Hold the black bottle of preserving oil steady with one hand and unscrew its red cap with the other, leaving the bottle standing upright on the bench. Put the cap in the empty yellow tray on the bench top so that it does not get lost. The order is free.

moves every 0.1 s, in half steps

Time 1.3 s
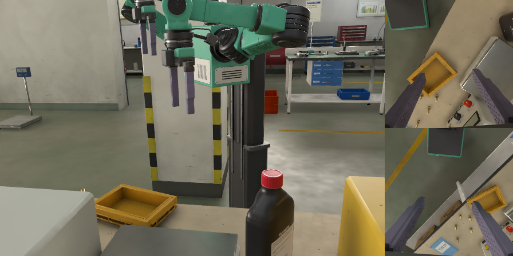C518 R468526528500600500543500409080e449486597 L497554447500600500543500409080e567508469

R502498503 L502498503
R506510494495494503500 L505498497500502500500
R511528480486484508500 L514500488500506500500
R517540470480478509500 L520502479500510500500
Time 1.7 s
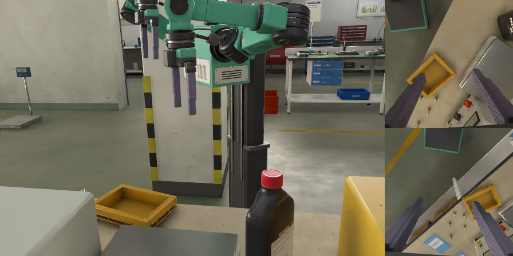C518 R469529525497600495548497412080e448487597 L498554446500600500541500409080e567507470

R520544463478474510500 L525502475500512500500
R520546463476474511500 L530502467498516501500
R519546461475474512500 L534502462498518501500
R521546460475472509500 L536502459499518498500
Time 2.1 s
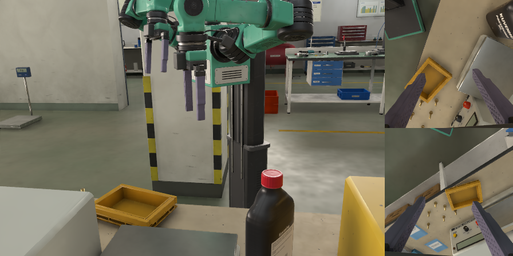C518 R474541515491596475567487427080e446491597 L505555437500600501528501404080e570504472

R522546462475472509500 L537504456499520498500
R520546463476474511500 L539506455500520500500
R522546462476474511500 L539504455498520501500
R522544462475472512500e493520492 L539504455497520499500
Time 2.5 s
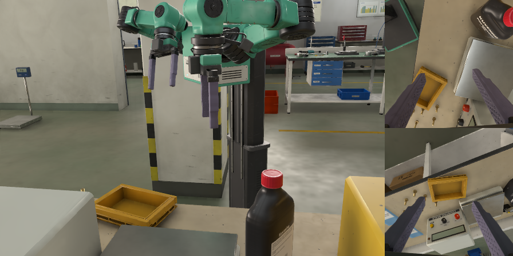C518 R478550507491591459580482443080e443497595 L512556427500600501515501401080e571503473

R523544464475472512500 L539504455497520499500
R523544464476474511500 L537504456499520498500
R523546464475474509500 L537506456500520500500
R520546463475474509500 L537508456498520501500
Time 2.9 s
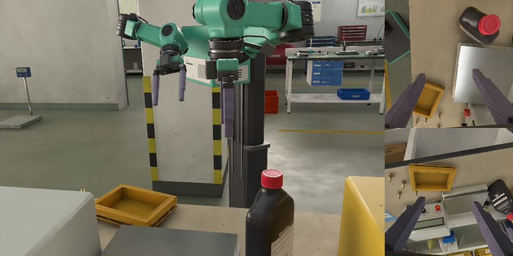C518 R484562497495580440592481467080e442503592 L521558415500600501497501400080e570505472

R521546465476474511500 L537508456497520499500
R522546467475474512500 L537508456497520499500
R522546467475474512500 L537510456499522498500
R521546468476472511500 L537510456499520498500
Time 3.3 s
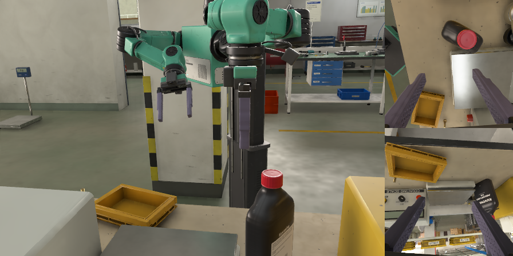C518 R489572489502567426598486490080e441515589 L530561405500600501481501402080e567509469

R520546466476472511500 L535512457497518499500
R520546466475474512500 L532512463497518499500
R521546465475474512500 L528508468497516499500
R519540464476474511500 L526508474497512499500
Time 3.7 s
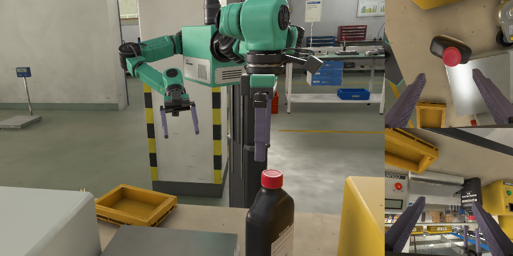C518 R494582481514554417599495513080e442531588 L536563396500600500469500405080e562517466

R515532462478476510500 L521508481500510500500
R510522473485484506500 L511506491500508500500e455540486
R503510489
hold
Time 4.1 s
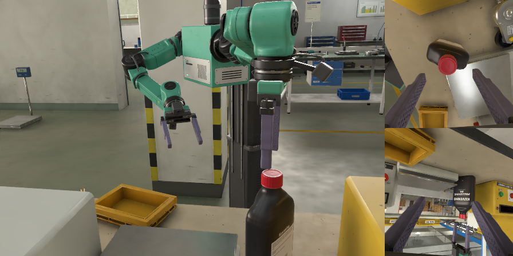C518 R496587476520547414597500523080e445541587 L538565393500600500464500407080e555525464

hold
hold
hold
hold
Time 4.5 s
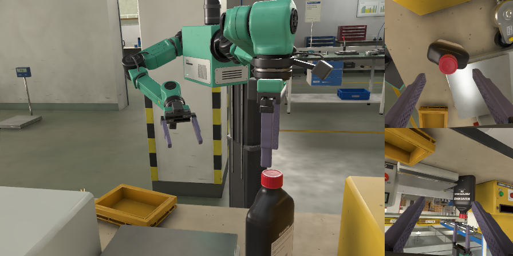C518 R496587476520547414597500522080e445542587 L538565393500600500464500407080e555525464

R499498503
hold
R500496504
hold
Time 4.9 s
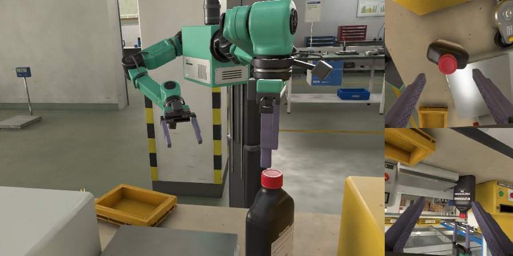C518 R496586476520547414597500522080e445541587 L538565393500600500464500407080e555525464

L503498505
L503500505500500500484
L502512503
L505526504
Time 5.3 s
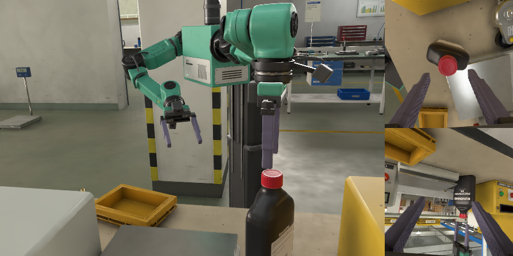C518 R496586476520547414597500522080e445541587 L538567393500600500464500407064e555525464

L506538503
L509542504
L507536505e516496505
L503526505e511494503
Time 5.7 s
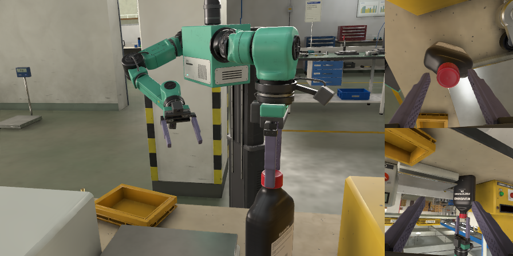C518 R496586476520547414597500522080e445541587 L540575393500600500464500407064e559525465

L503512505e503498501
L503502505
hold
L501498506500500500460
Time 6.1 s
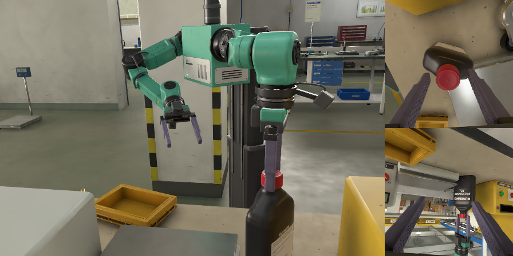C518 R496586476520547414597500522080e445541587 L540577393500600500464500407064e559525465

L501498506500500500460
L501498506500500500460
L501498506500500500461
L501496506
